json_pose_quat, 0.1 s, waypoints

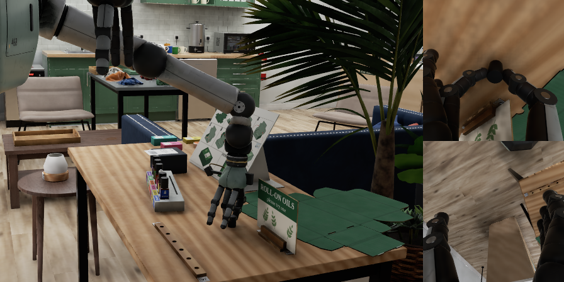R 366 -304 498, 0 0 -100, 0 100 0, 126, tips 0 -75 145, 23 74 147, 0 74 147, -23 74 147. L 630 221 33, -5 -7 -100, 57 81 -8, 17, tips 0 21 144, 23 -80 144, 0 -14 146, -23 -84 143. Base. Camera 487 -1164 566, 5 97 -22, 100 -5 3
{"right": {"position": [0.366, -0.304, 0.498], "rotation": [0.001, 0.000, -1.000, 0.000], "gripper": 0.126, "thumb": [0.000, -0.075, 0.145], "index": [0.023, 0.074, 0.147], "middle": [0.000, 0.074, 0.147], "ring": [-0.023, 0.074, 0.147]}, "left": {"position": [0.630, 0.221, 0.033], "rotation": [0.013, -0.302, -0.952, 0.039], "gripper": 0.017, "thumb": [0.000, 0.021, 0.144], "index": [0.023, -0.080, 0.144], "middle": [0.000, -0.014, 0.146], "ring": [-0.023, -0.084, 0.143]}, "base": [0.000, 0.000, 0.000]}

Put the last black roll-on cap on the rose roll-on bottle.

{"left": {"position": [0.630, 0.221, 0.043], "rotation": [0.009, -0.302, -0.953, 0.034], "gripper": 0.003, "thumb": [0.000, 0.004, 0.138], "index": [0.023, -0.078, 0.145], "middle": [0.000, 0.010, 0.134], "ring": [-0.023, -0.089, 0.140]}, "base": [0.000, 0.001, 0.000]}
